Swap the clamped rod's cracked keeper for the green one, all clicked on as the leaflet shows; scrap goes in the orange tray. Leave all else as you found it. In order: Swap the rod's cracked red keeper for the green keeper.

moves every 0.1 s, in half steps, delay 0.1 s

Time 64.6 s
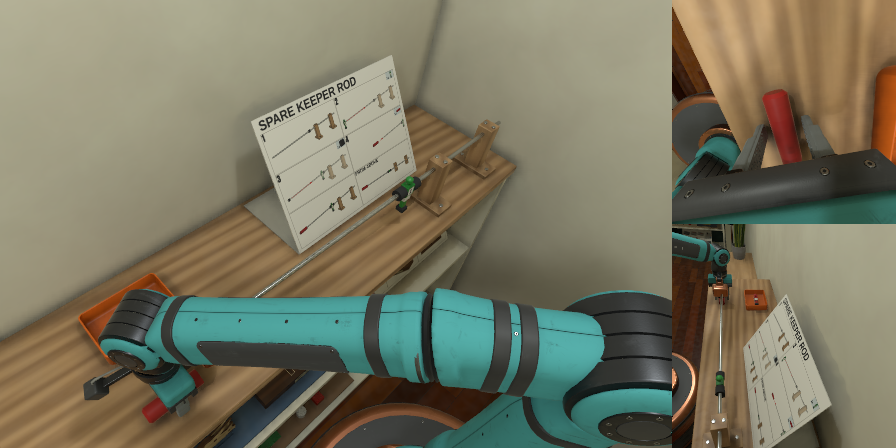C548 R451695329500600500429500570048

R501498499501498501460
R501498499500500500464
R503498500500500500500
R501494501
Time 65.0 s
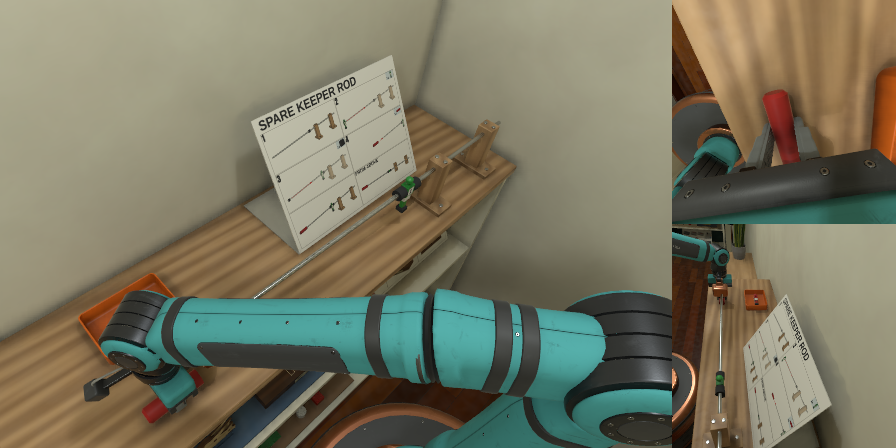C548 R451695329500600500429500570028

R501474501
R503450503
R511428511
R522416523
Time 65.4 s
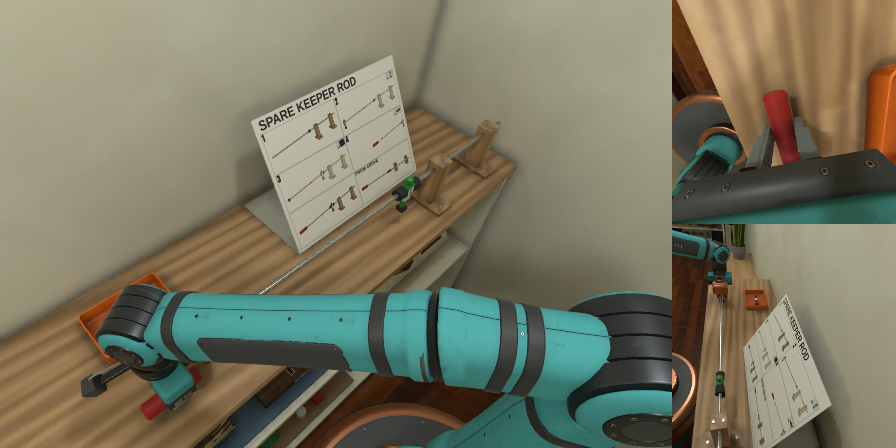C548 R451690329500600500429500570028

R532408539
R539408549
R542420551
R542438549
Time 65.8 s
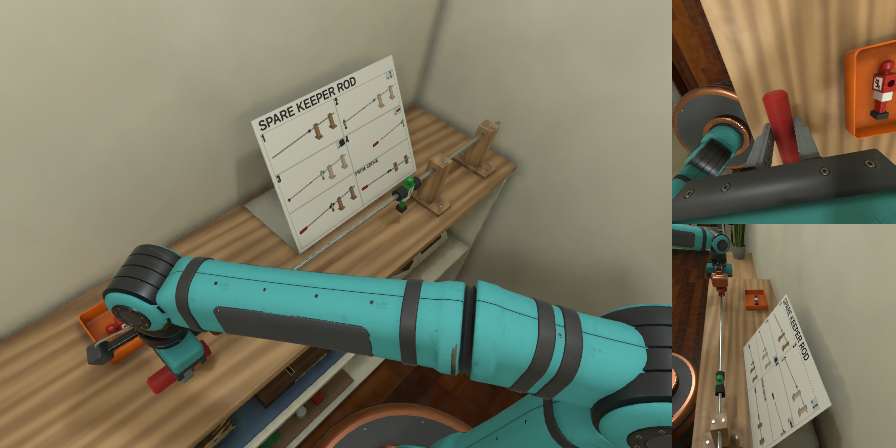C548 R455676335500600500429500570028

R539460543
R536476537
R525488523
R514494511
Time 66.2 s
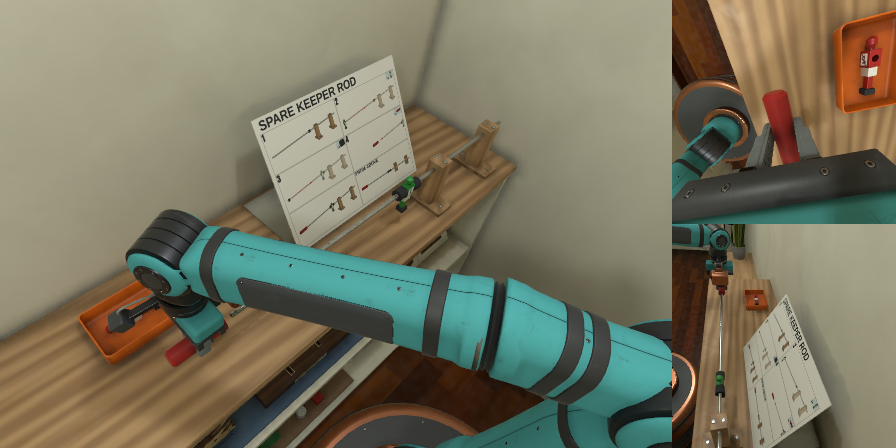C548 R461670342500600500429500570028

hold
R503498500
R503498500500502500500
hold
hold
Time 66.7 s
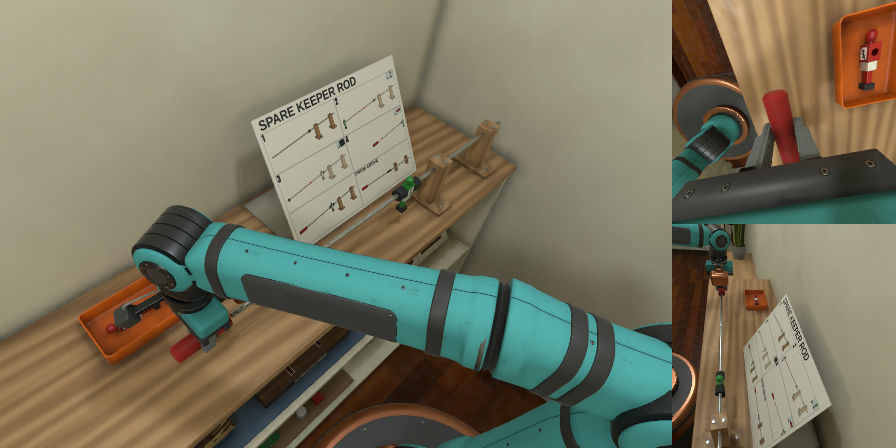C548 R462669343500600500429500570028

R501498499
R503498500
R506498503
R508498506
R510498507
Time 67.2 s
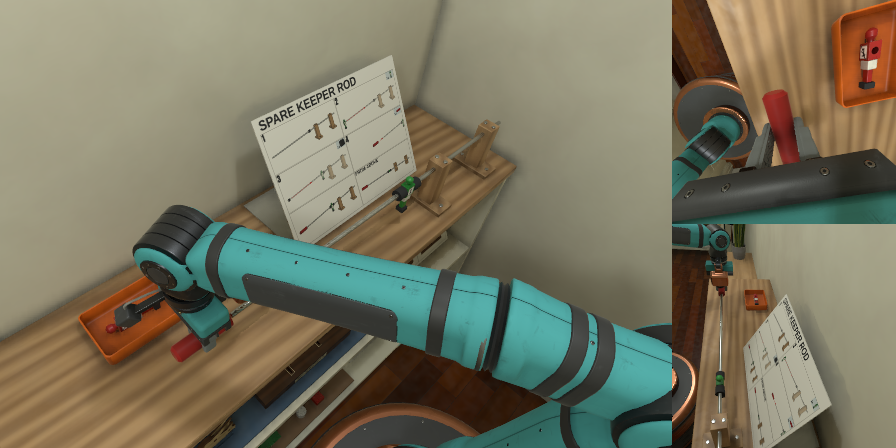C548 R463669344500600500429500571028

R511498509
R511498509
R510498507
hold
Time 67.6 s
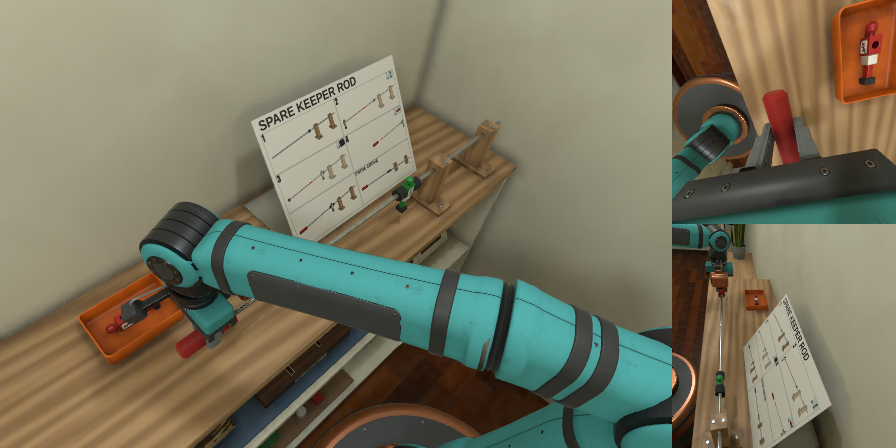C548 R464669345500600500429500571028

hold
hold
R518498516
R537498534
R552498550
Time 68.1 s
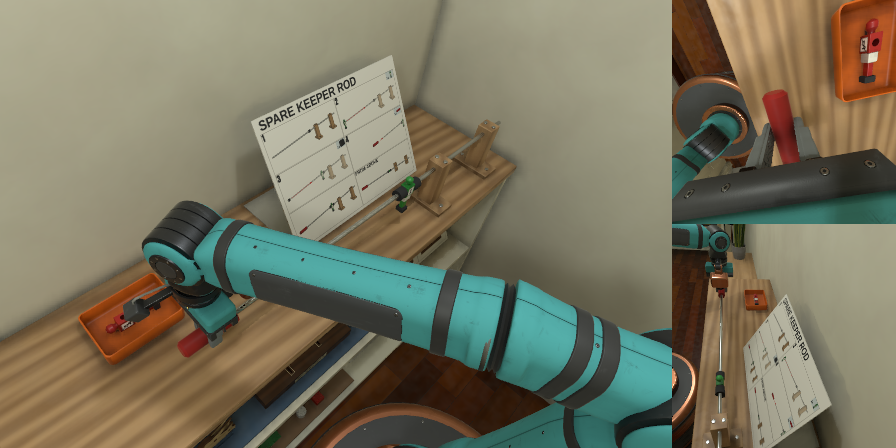C548 R465670346500600500429500571028

R558498555
R551498548
R541498538
R531498528
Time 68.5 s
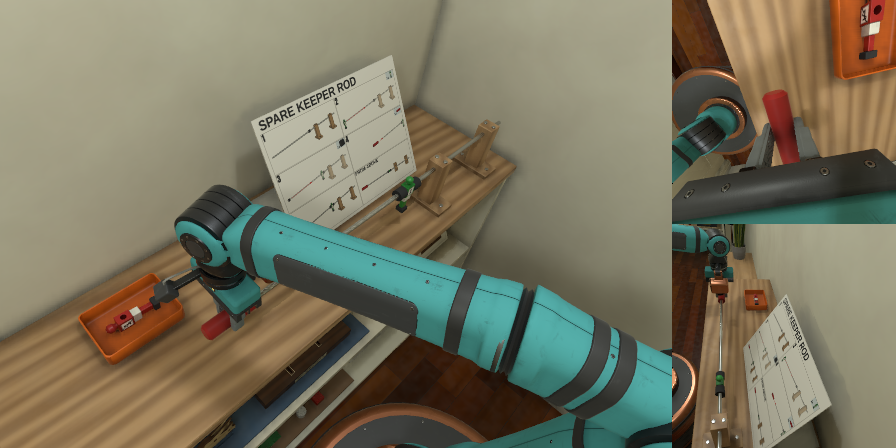C548 R473669354500600500429500571028

R523498520
R517498514
hold
hold
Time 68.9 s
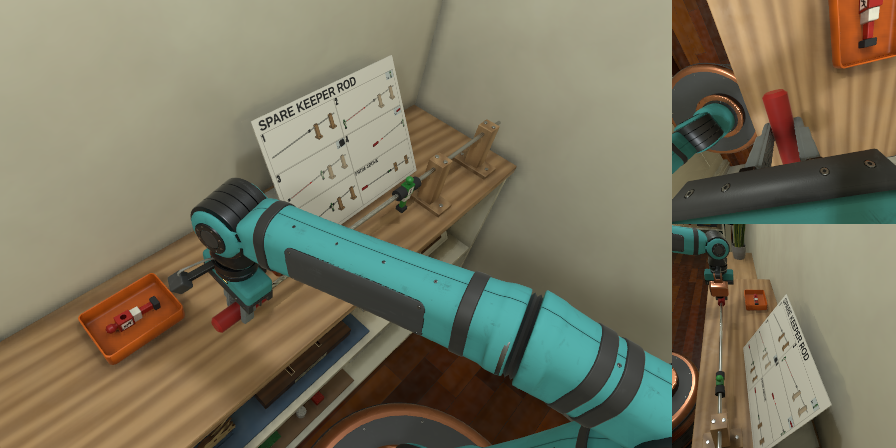C548 R476670357498600500429499570028

hold
hold
hold
hold
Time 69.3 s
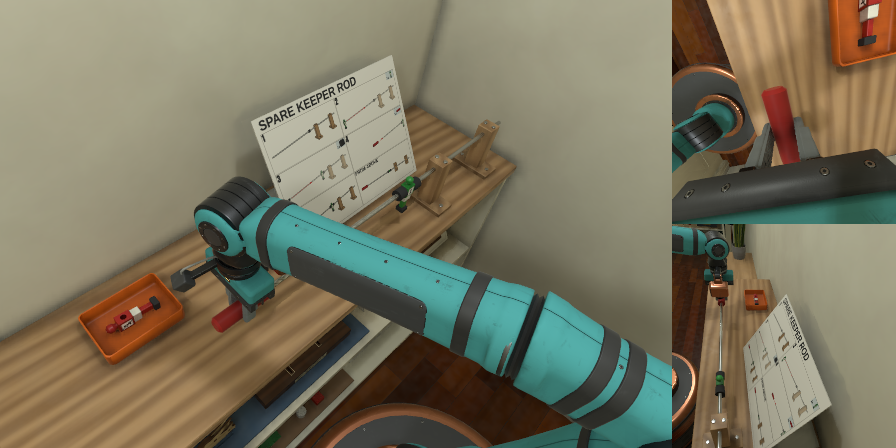C548 R476669358498600500429499570028

R504498501
R499498496
hold
R499498496
hold
